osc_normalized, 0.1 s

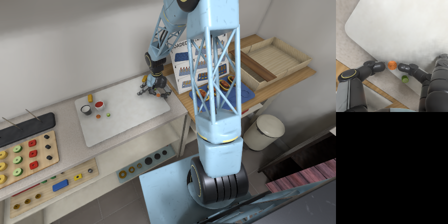R 642 8 12, 0 0 -100, 61 79 0, 29, tips 0 -28 158, 30 121 160, 0 24 160, -30 125 156. Camera 8 178 761, 54 -20 -82, -35 -94 0

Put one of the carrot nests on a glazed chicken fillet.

[0.000, 0.000, 0.000, 0.000, 0.000, 0.000, 0.71, 0.000, 0.014, 0.001, 0.000, 0.000, 0.000, 0.000, -0.013, -0.001, 0.000, 0.000, 0.000]
